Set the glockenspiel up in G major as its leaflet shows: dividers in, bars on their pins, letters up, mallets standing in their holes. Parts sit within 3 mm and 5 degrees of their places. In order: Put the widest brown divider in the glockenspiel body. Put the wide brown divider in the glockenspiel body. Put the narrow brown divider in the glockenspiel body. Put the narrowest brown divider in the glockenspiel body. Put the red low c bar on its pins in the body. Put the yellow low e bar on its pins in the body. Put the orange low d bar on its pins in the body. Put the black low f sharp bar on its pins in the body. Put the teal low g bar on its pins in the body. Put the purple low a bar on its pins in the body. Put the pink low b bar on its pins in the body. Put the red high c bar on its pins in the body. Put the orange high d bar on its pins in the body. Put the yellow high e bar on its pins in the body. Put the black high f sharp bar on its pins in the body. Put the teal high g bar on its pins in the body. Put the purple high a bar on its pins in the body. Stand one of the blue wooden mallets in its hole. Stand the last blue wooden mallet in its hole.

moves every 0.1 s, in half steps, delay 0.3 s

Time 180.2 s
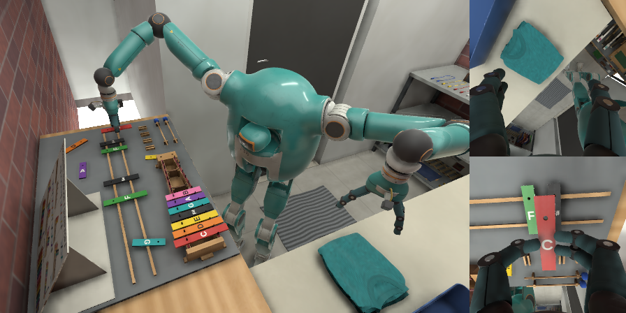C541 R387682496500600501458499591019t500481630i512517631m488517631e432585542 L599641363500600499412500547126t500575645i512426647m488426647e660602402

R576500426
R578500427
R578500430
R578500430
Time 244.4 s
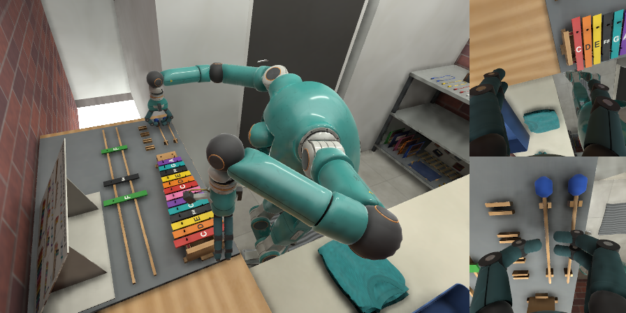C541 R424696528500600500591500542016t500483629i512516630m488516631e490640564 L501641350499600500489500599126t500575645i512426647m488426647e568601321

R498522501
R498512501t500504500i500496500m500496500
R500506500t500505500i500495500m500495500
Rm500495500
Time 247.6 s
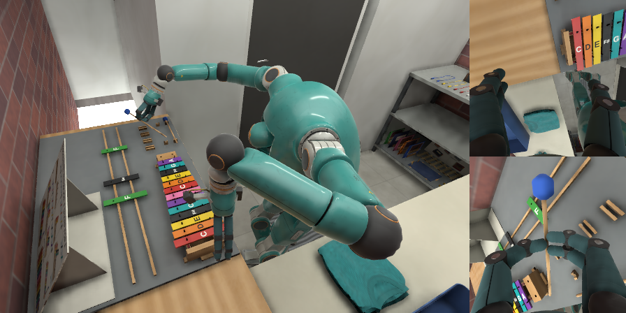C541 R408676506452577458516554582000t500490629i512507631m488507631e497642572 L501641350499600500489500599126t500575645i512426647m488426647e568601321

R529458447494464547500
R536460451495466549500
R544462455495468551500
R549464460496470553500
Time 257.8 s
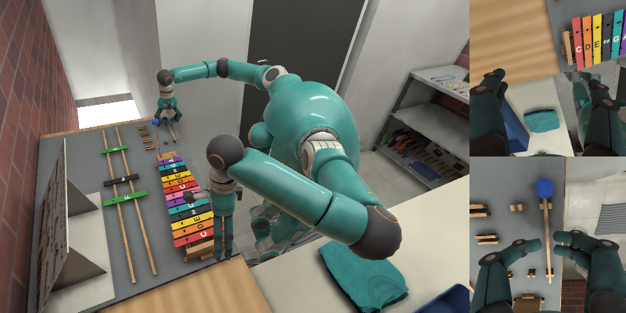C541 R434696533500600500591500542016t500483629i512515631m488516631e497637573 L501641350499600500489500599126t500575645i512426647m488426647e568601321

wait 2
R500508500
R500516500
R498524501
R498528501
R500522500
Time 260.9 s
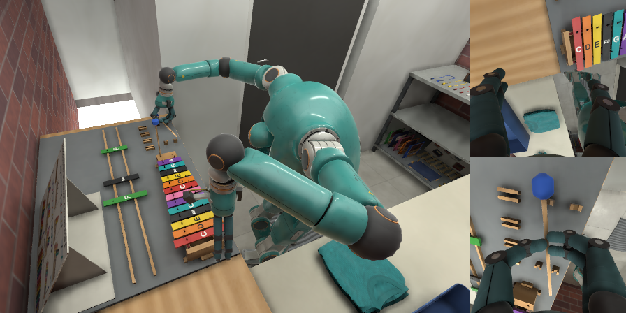C541 R427692528482597486575522562000t500490629i512507630m488507630e500637576 L501641350499600500489500599126t500575645i512426647m488426647e568601321

R485460452490462538500
R490460449490460538500
R495460443492460539500
R503462441493462541500
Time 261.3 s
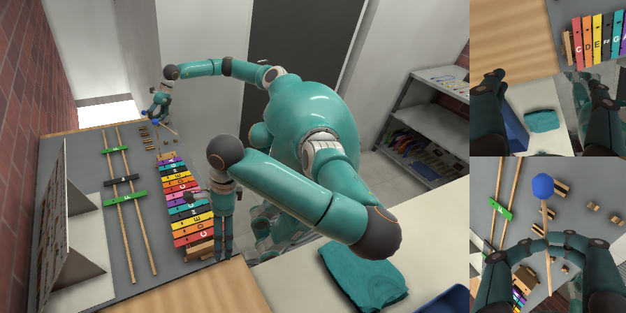C541 R420684519464588470544545578000t500490629i512507630m488507630e503637579 L501641350499600500489500599126t500575645i512426647m488426647e568601321

R509462442493462543500
R516460444494462545500
R524458444494464545500
R531460448494466547500e522508513
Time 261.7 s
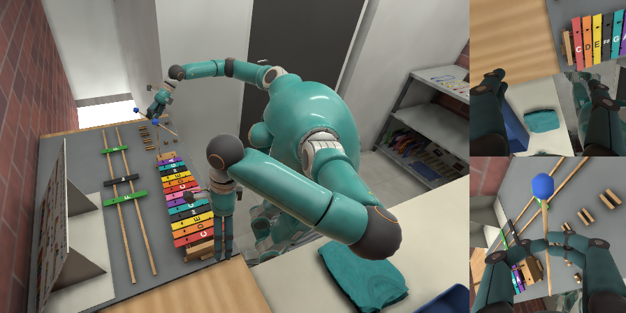C541 R419675507451573452505557582000t500490629i512507630m488507630e506639580 L501641350499600500489500599126t500575645i512426647m488426647e568601321

R537462453495466549500
R544464457495468551500
R551466459495468551500
R558470463494470553500
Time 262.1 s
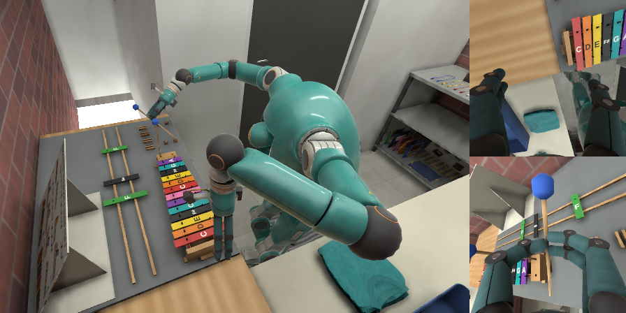C541 R423665494444552435463554575000t500490629i512507630m488507630e510642583 L501641350499600500489500599126t500575645i512426647m488426647e568601321

R563476466494474555500
R565484472495476557500e545570498
R564488476494478555500e557626474
R549496474494484545500
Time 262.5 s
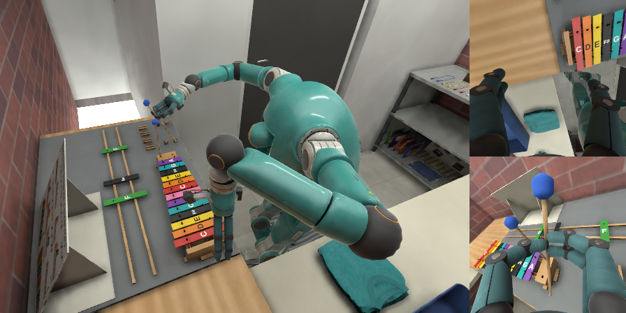C541 R434657485446527420429535561000t500490629i512507630m488507630e517645586 L501641350499600500489500599126t500575645i512426647m488426647e568601321

R530502467496486532500
R511502464498490517500
R500506469499492504500
R497504480
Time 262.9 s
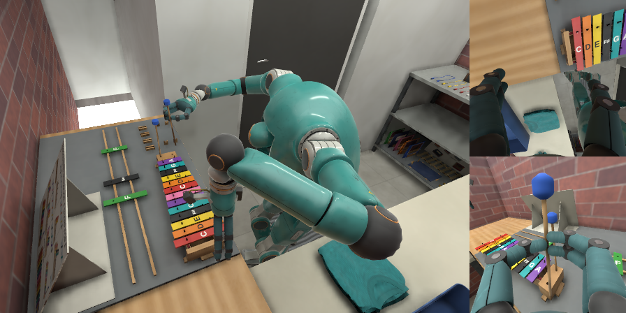C541 R447654479452504412412506548000t500490629i512507630m488507630e527665582 L501641350499600500489500599126t500575645i512426647m488426647e568601321

R497502488
hold
hold
hold
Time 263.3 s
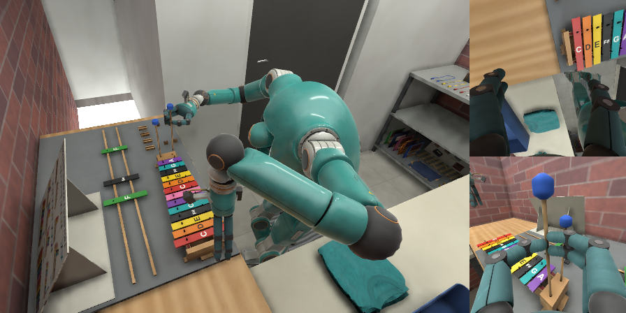C541 R449654472458500409409500542000t500490629i512507630m488507630e525672576 L501641350499600500489500599126t500575645i512426647m488426647e568601321

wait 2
R500502500
R498504499
R496508499499500498500
R496508499
R498510499
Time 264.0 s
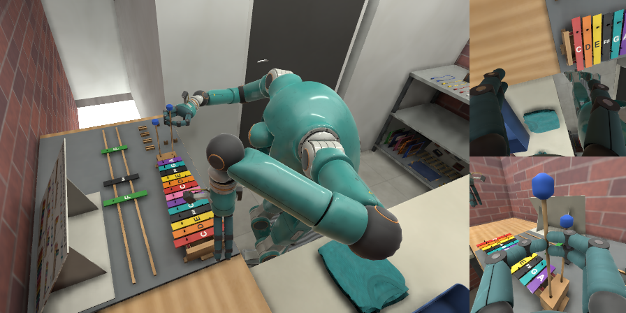C541 R448655472458500409409500542000t500490629i512507630m488507630e524672576 L501641350499600500489500599126t500575645i512426647m488426647e568601321

R498510499
R498510499499500498500
R498510501
R500512500
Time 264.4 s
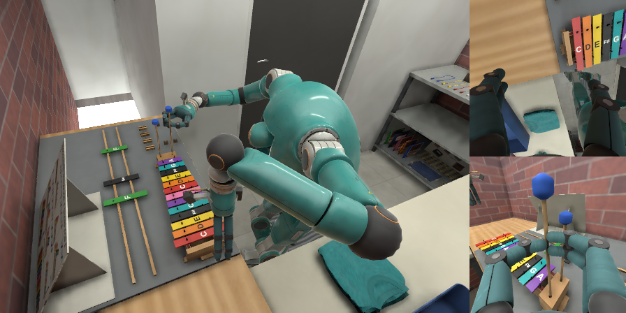C541 R448657471458500409409501542000t500490629i512507630m488507630e525673575 L501641350499600500489500599126t500575645i512426647m488426647e568601321

R500512500
R500510500
R501510502
R500510500
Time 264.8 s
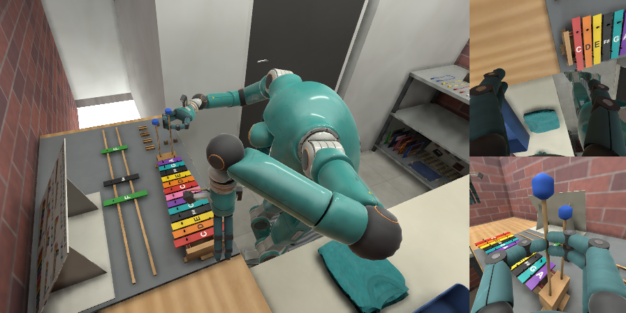C541 R447659471458500409409502542000t500490629i512507630m488507630e525675574 L501641350499600500489500599126t500575645i512426647m488426647e568601321

R500510500498500501500
R500512500
R500512500
R500510500
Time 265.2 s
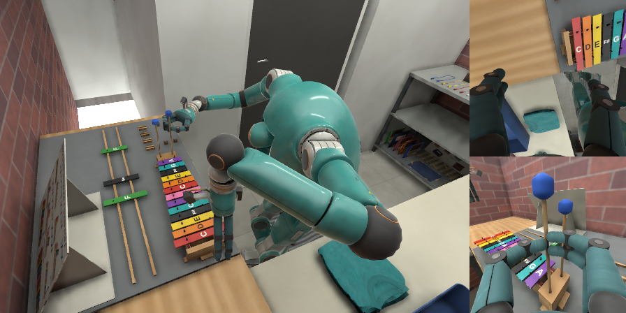C541 R447661471458500409409502542000t500490629i512507630m488507630e526677573 L501641350499600500489500599126t500575645i512426647m488426647e568601321

R500510500498500501500
R498512501
R498512501
R499510498
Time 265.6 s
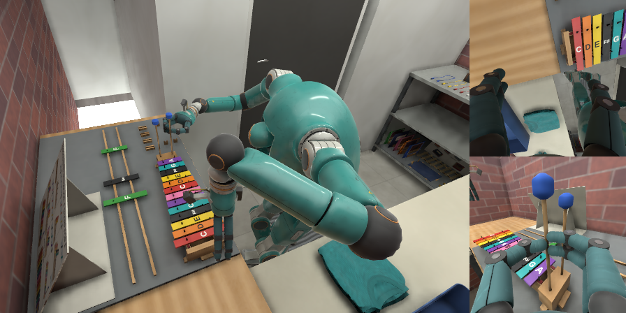C541 R447664471458499409409502542000t500490629i512507630m488507630e528679571 L501641350499600500489500599126t500575645i512426647m488426647e568601321

R499510498
R500512500
R500510500
R500508500
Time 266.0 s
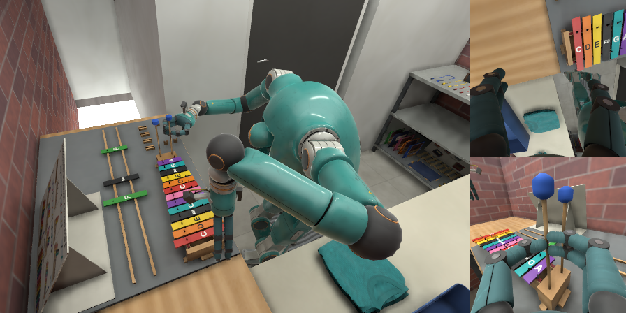C541 R447666471458498409409502542000t500490629i512507630m488507630e529682569 L501641350499600500489500599126t500575645i512426647m488426647e568601321

hold
R500500500
hold
hold
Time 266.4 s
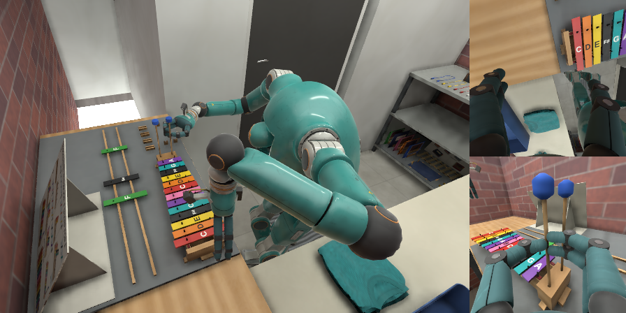C541 R447668471458498409409502542000t500490629i512507630m488507630e530683568 L501641350499600500489500599126t500575645i512426647m488426647e568601321

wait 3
R500502500
R500504500t500504497m500498499
Rt500501499i500499499m500499500
R500506500t500499500i500501500m500501500
R500508500t500498500i500502500m500502500
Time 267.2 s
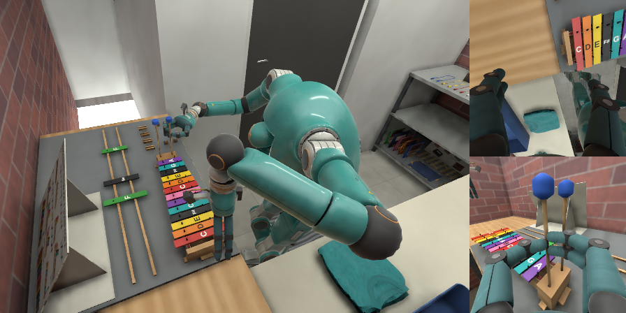C541 R447668471458498409409502542000t500490629i512507630m488507630e530683568 L501641350499600500489500599126t500575645i512426647m488426647e568601321

R500506500t500496500i500504500m500504500
R500500500499500502500t500493500i500508500m500508500
R501500502t500495500
R504500507
